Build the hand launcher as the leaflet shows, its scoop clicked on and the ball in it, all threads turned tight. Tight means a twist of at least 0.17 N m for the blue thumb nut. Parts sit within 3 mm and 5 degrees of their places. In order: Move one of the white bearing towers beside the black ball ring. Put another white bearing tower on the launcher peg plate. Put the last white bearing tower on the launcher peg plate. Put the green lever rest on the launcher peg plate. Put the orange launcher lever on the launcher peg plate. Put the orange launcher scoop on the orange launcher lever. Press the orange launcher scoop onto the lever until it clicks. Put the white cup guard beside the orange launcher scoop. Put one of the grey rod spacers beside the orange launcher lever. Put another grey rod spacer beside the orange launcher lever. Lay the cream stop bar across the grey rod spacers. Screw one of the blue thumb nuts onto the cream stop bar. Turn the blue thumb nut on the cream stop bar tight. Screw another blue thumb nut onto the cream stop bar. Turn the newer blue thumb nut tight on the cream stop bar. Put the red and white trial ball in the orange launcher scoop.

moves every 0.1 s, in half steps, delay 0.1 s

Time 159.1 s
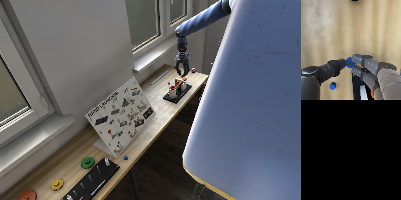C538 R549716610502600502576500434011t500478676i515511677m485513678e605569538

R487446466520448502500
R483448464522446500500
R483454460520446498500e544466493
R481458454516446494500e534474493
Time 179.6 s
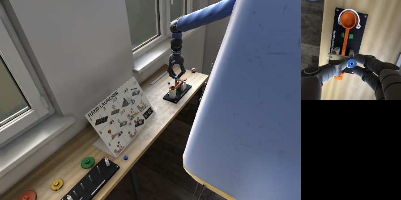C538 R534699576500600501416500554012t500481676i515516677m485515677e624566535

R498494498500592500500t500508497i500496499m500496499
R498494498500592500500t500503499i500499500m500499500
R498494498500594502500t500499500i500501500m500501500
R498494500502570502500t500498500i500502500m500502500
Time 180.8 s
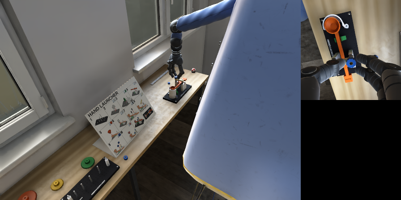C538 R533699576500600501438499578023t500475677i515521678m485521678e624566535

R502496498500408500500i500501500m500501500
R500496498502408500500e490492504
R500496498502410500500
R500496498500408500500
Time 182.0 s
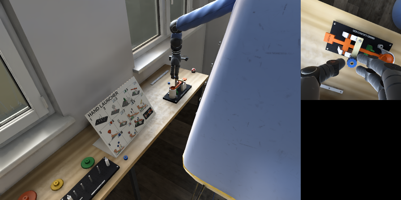C538 R533699577500600500476500403025t500475677i515523678m485523678e622561537

R498496496502404500500
R498496496500404500500
R500498496500404498500e484492504
R500496496502406500500
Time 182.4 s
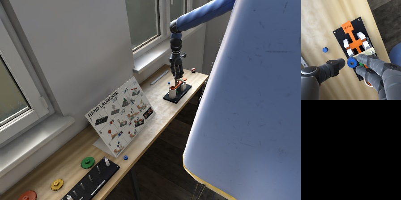C538 R533699577500600500549500413025t500475677i515523678m485523678e620558537

R500496496502404500500
R502496494500404500500
R498496496500404500500e484488504
R500496496502404500500t500503499i500498500m500498500
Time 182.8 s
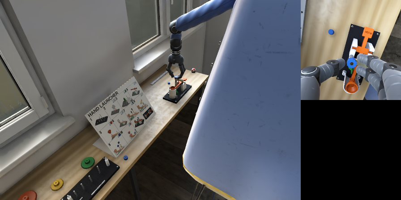C538 R533699577500600501595500469025t500475677i515523678m485523678e619556538

R500496496502404500500t500506499i500496500m500495500
R502498494500406500500t500506500
R500496496500406500500i500496500m500495500
R502496496502404500500t500499500i500496500m500495500e486488504
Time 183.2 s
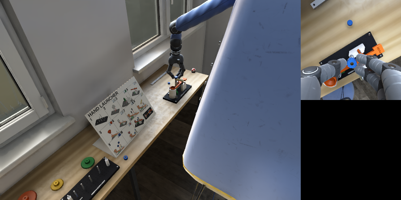C538 R533699576499600501591500541017t500480676i515520678m485519678e618553538

R502496496502410500500i500496501m500501500
R500494496500444500500i500496501
Ri500495500m500502500
Rt500503499i500498498m500497499
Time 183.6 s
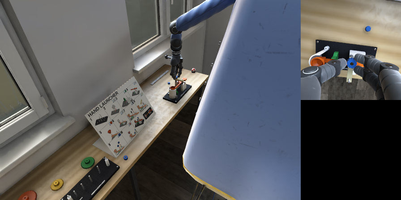C538 R533699576499600501551500586016t500479677i515517679m485519678e617551538

Rt500506498i500496497m500494498
R500498496500506500500t500504499i500497498m500495499
R500496498500540498500t500504499i500496499m500495499
R498496498500578498500t500505499i500495499m500495499
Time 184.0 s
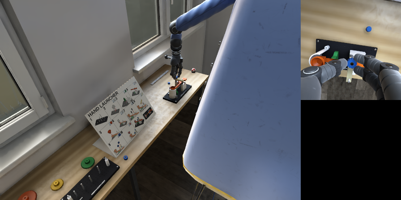C538 R533699576499600500552500585013t500481676i515516678m485517678e617551538

R498498498500594500500t500506498i500495498m500495498
R500498498500596500500t500507498i500494498m500493498e496514500
R500496498500596500500t500508497m500492497
R500496498500598500500i500494498
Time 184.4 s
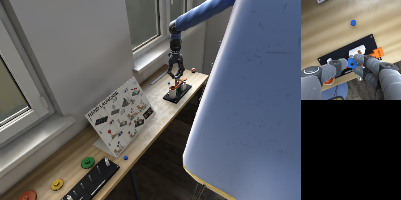C538 R533699576500600500593500536012t500481676i515515678m485517678e617553538

R500496498500596500500
R502496496500596500500t500507497e498514500
R502496496500598500500
R502496496500596500500
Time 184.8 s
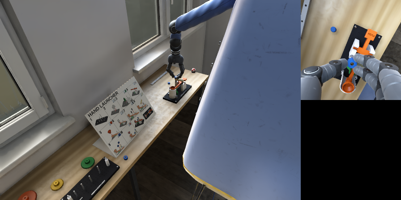C538 R533699577500600500593500463011t500482676i515515678m485517678e618556538

R502496496500596500500
R500496496500596500500e494512500
R500496496500596500500
R500496496500596500500
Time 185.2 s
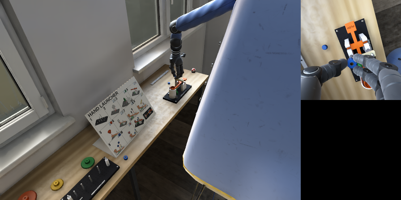C538 R533699577500600500543500410011t500481676i515514678m485516678e620558537

R500496496500598500500
R500496498500596500500
R500494498500596500500e496510500
R500494496500596500500
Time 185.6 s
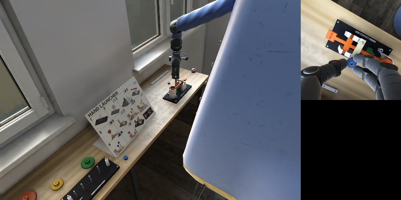C538 R534699577500600500471500404011t500481676i515514678m485516678e622561536

R500494498500596500500
R500496498500596500500
R500496496500594500500e496508500
R500494498500592500500
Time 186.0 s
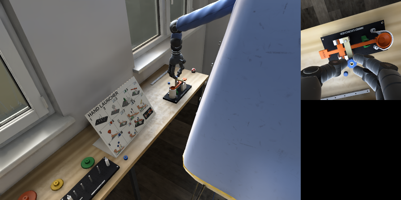C538 R534699576500600500414500449011t500481676i515514678m485516678e622563536

R498494498500592500500
R500494498500592500500
R500494498502594500500
R500494498502594500500
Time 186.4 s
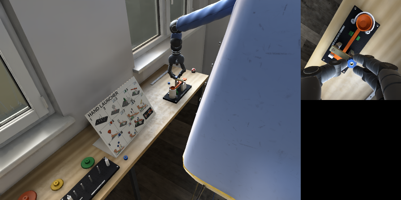C538 R534699576501600500402501517011t500481676i515514678m485516678e623565536

R500494498500592500500e494508500
R500496498500592500500
R500494498502592500500t500507497i500496498m500494498
R500494498502592500500t500503499i500499499m500498499
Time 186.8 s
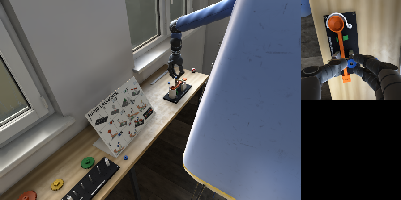C538 R533699576501600500437501578011t500481676i515514678m485516678e623567535

R500494498500594502500t500499500i500501500m500501500e498506500
R500494498500576502500t500498500i500502500m500502500
Rt500497500i500503500m500503500
R502498496500488500500t500497500i500504500m500504500
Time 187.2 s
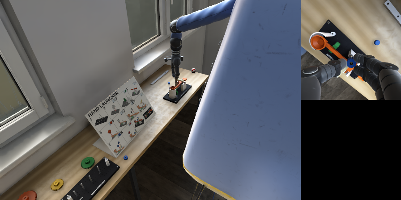C538 R533699576500600500498500600014t500479676i515515678m485517678e624568535

R502498498500444500500
R502496498502416500500t500500499i500503500
R500496498502408500500t500501500i500504500m500502500
R502496498500406500500t500500501
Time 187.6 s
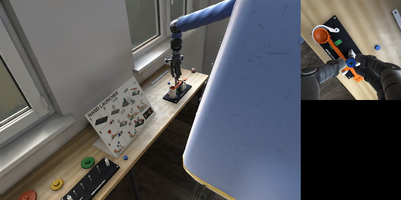C538 R533699576500600500465500594021t500476676i515519678m485521678e624567535

R502496498500406500500t500499501e490490504
R502496498500404500500m500501500
R500496498500406500500t500499500
R500498498500406500500i500501500
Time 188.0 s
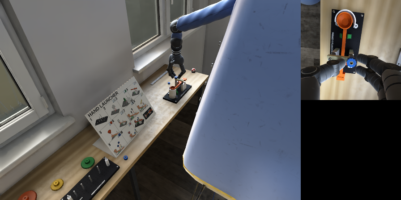C538 R534699576500600500411500546023t500476677i515522678m485522678e624565535

R500496498500406500500
R500496498502406500500e488494504
R500496498502404500500
R500496498500404500500
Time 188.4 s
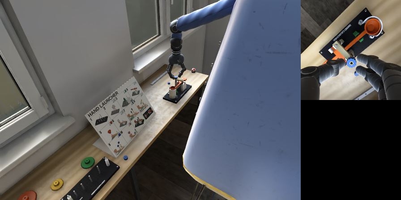C538 R534699576500600500403500475024t500476677i515523678m485523678e623564536

R500496498500406500500e488494504
R498496500500406500500
R498496498500406500500
R500496496502406500500
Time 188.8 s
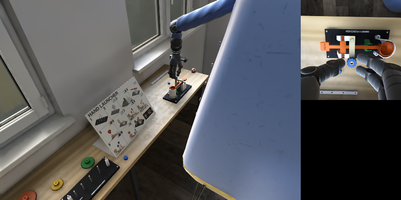C538 R533699577500600500445500416024t500476677i515523678m485523678e621562536

R500496496502406500500e488490504
R500496496500406500500
R496496498500406500500
R498496498500406500500
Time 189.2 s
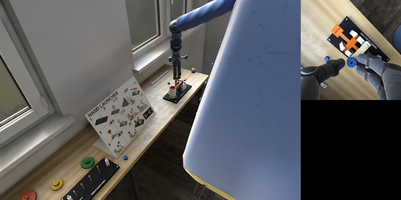C538 R533699577500600500515500401024t500476677i515523678m485523678e620559537

R500496496500406500500t500504500i500497500m500497500e486490504
R500496496500404500500t500505500i500496500m500495500
R500496496500406500500t500505500i500496500
R500498494500406500500t500505500i500496500m500495500
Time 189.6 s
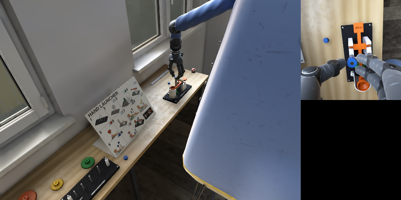C538 R533699577500600500577500437020t500478677i515521678m485521678e618557538

R500496494500404502500t500501500i500496500m500495500e488490504
R502496494500414502500i500496500m500499500
R500494496502450500500t500504498i500499499m500500499
R500496498502484500500t500508497i500497498m500498498
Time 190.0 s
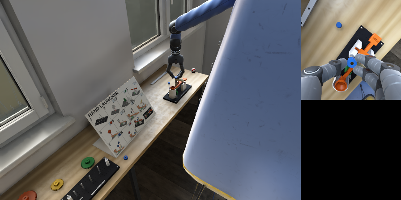C538 R533699576500600500600500502014t500480677i515518678m485516678e618554538

R500496498500498500500t500511496i500494498m500494498
Ri500493497
R500496498500510500500i500493498
R502496498500546500500m500494498
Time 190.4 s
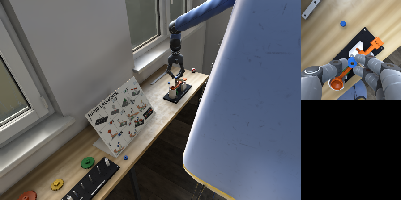C538 R532699576500600500600500509012t500482676i515518678m485516678e617554538

R502496500500580500500
R502496500500594500500
R502496498500596500500e496512500
R502496498500596500500
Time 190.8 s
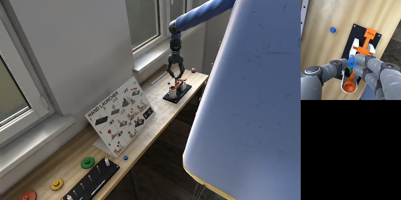C538 R532699577500600500591500459011t500482676i515518678m485516678e619557538

R502496498500594500500
R504496496500594498500
R504496496500596498500
R502496496500596500500e498508500
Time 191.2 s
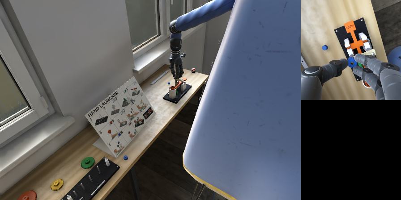C538 R533699577500600500540500408011t500482676i515517678m485515677e620559537

R504496496500594500500
R502496496500594500500
R502496496500596500500
R502494494500594500500
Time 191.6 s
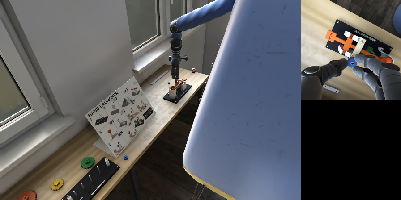C538 R533699577500600500468500405011t500482676i515517678m485515677e621561537

R502496494500594500500
R500496494500596500500e494510500
R500494494500596500500
R498494494500596500500
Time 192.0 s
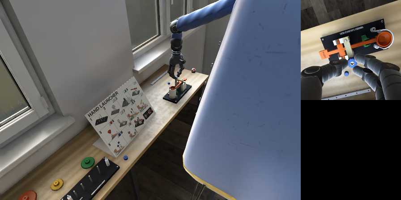C538 R534699577500600500413500451011t500482676i515517678m485515677e623563536

R500496494500594500500
R498494496500596500500
R498494496500596500500e494508500
R498494496500594500500
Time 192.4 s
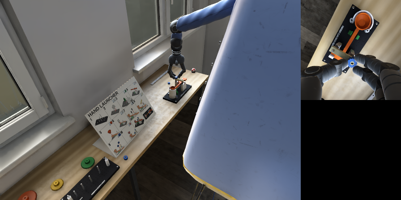C538 R534699576501600500403501523011t500482676i515517678m485515677e623566535

R496494496500596502500
R498496496500596502500
R498494498500594500500
R496494498500596500500e494508500
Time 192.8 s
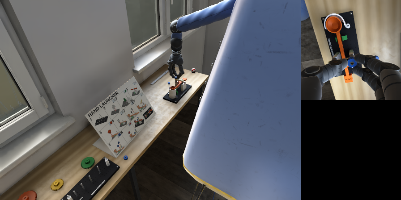C538 R534699576500600500443500582011t500482676i515517678m485515677e624567535

R496494498502596500500
R498494500502566500500
R498494500500526500500
hold
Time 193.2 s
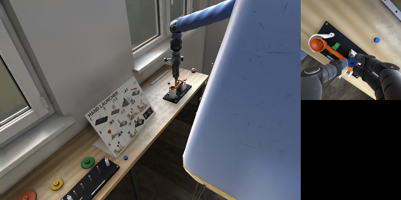C538 R533699575501600500504500600011t500482677i515517678m485515677e624569535

hold
R500496498500500500500
hold
hold
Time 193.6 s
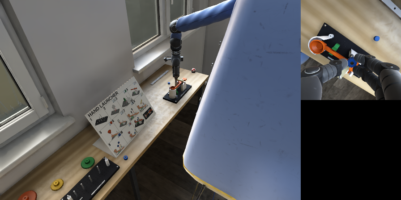C538 R533699575501600499507501600011t500482677i515517678m485515677e624569535

hold
R500494498502496500500t500507497i500496498m500497499
R500494500502488502500t500503499i500499499m500499499
R500494500500456502500t500499500i500501500m500501500
R500494500500422500500t500498500i500502500m500503500
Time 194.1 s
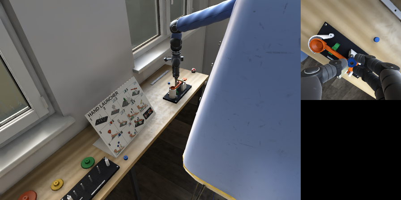C538 R533699576500600500499500600012t500481677i515517677m485515677e624569535

R500496498502408500500t500497499i500503500m500504500
R502496498500406500500t500497499i500505500m500505500e494494502
R502496498500406500500t500496500i500505501m500506501
R502496498500406500500
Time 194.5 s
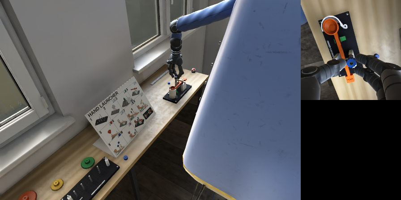C538 R533699576500600500435500576020t500477676i515521677m485519677e624567535

R502498498500408500500e490492504
R502496500500408500500i500501500m500502500
R500494498500406500500
R500496498500408500500
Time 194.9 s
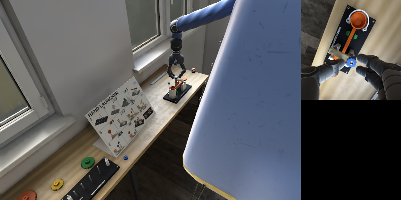C538 R534699576500600500401500514026t500475677i515523678m485523678e623565536

R500498498500408500500
R500496498500408500500e488490504
R500496498500408500500
R498496498502408500500
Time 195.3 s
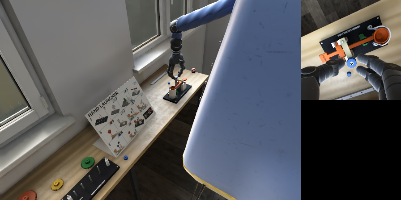C538 R533699577500600500416500446026t500475677i515524678m485524678e622563536

R500500498502430500500
R502504498500470500500t500501500i500499500m500499500
R500504496t500505500i500495500m500495500
hold
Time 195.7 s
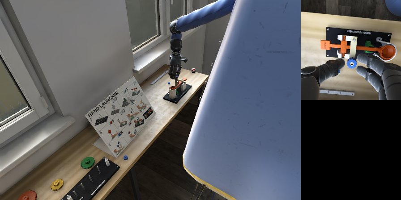C538 R533700577501600500444500417025t500475677i515523678m485524678e621563536

Rt500505500i500495500m500495500
Rt500502500i500495500m500495500
Rt500500499i500495500m500495500
Ri500495500m500495500
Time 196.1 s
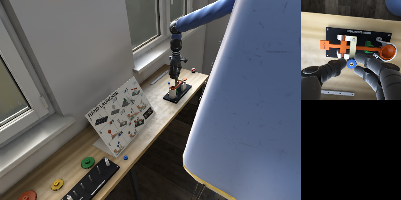C538 R533700577500600500444500417015t500479677i515517678m485517678e621563536

Ri500499500m500495500
Rt500505498i500496498m500497498
Rt500515495i500489495m500491496
Rt500522491i500483493m500486493
Rt500517493i500487494m500489495
Ri500486495
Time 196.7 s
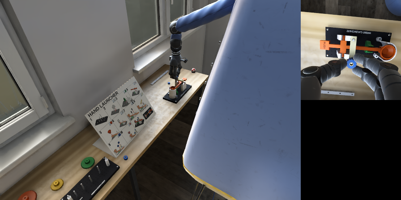C538 R533700577500600500444500417010t500481676i515515678m485513677e621563536

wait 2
Rt500516494
hold
R500496498500512500500
R502496498500532500500
R500496496500542500500
R500496496502544500500
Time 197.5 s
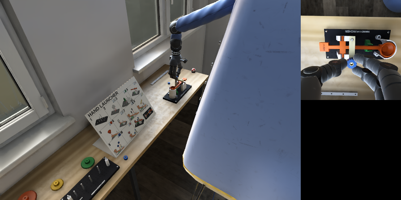C538 R533700577500600500435500424010t500481676i515515678m485514677e621563536

R500496498502544500500t500517493i500485494m500488496e498500500
R500496498500544500500t500518492i500484493m500487495
R500494498500540500500t500519492
R500496498500536500500t500520491i500483493m500486494
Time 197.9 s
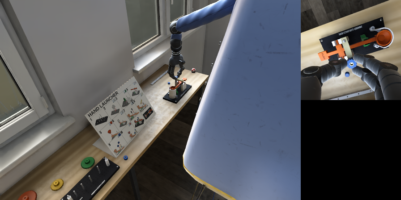C538 R533700577500600500413500450010t500481676i515515678m485513677e622564536

R500496498500536500500t500522490i500482492m500485493
R500496498500536500500t500523489i500481491m500484493
R500496498502526500500
R500494498502512500500
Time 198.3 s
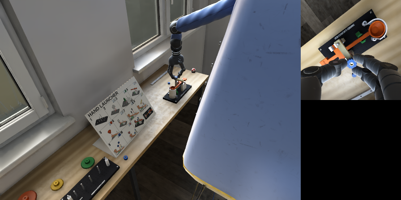C538 R534700577500600500403500476010t500481676i515514678m485513677e622565536

Ri500481492
hold
hold
R500488498500498500500t500516493i500487494m500489495
R502484498500490502500t500505499i500496499m500497499
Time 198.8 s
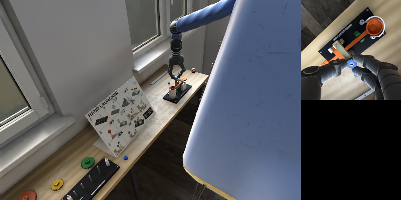C538 R534700576500600500402501481010t500481676i515514678m485513677e622565536

R502484498500456502500t500499500i500501500m500501500
R502486498500422500500t500498500i500501500m500502500
R500490498500408500500t500497500i500502499m500503500e488488504
R500496498502410500500t500495500i500503499m500505500
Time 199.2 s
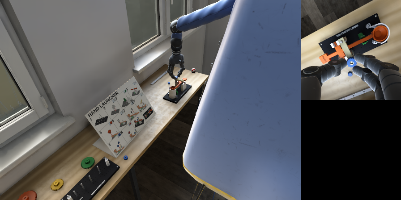C538 R533699577500600500413500451014t500479676i515518679m485515678e623564536

R500500498502440500500t500495500i500507499m500509500
R500506496500476500500t500502500i500498500m500499500
R500504496
R500500496i500496500m500496500
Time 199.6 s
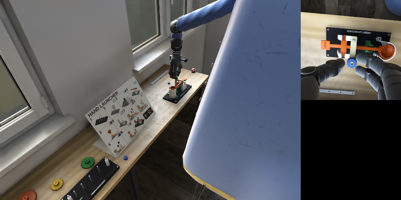C538 R534699577500600500444500417023t500475676i515521678m485521678e622562536

Rt500504500i500495500m500496500
Rt500504500i500499500m500501500
Rt500502499i500498499m500499499
Rt500511496i500492497m500492497
Rt500519491i500484494m500484494
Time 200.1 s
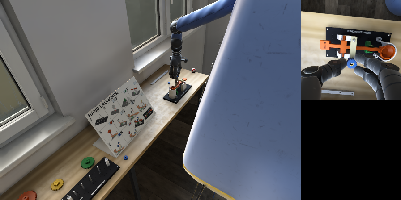C538 R534700577500600500444500417014t500480677i515517678m485518678e622562536

R500496498t500523489i500482492m500482493
hold
Rt500523489i500482492m500483493
Ri500483493
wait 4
R498492496
hold
hold
R498492496500520500500
R498492496500540500500
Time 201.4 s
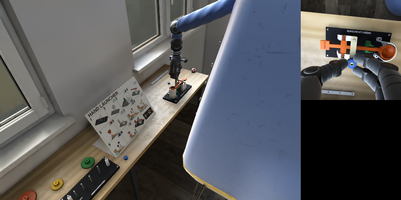C538 R534700577500600500444500417010t500482676i515515677m485515677e622562536

R498492496500546500500
R498492496500546500500
R498492496500544500500
R498492498500542500500
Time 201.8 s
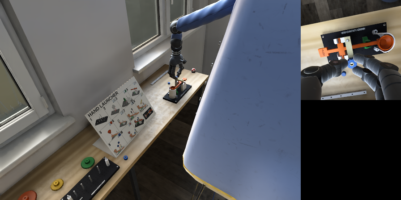C538 R534700577500600500421500439010t500482676i515515677m485514677e622564536

R498492498500540500500
R498492498502538500500e492502502
R498492498502528500500
R498492498500518500500
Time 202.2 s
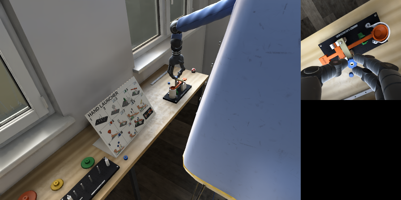C538 R534700577500600500406500465009t500482676i515515677m485514677e623564536

R498492498500514500500
R498492498500514500500
R498492498500514500500
R498492498502514500500
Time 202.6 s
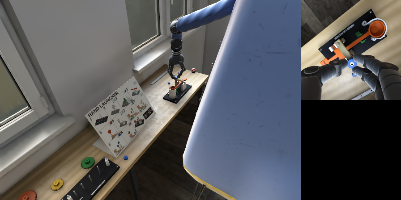C538 R534700577500600500403500475009t500482676i515515677m485514677e623564536

hold
hold
hold
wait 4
R498492498500500500500t500512495i500491496m500492497
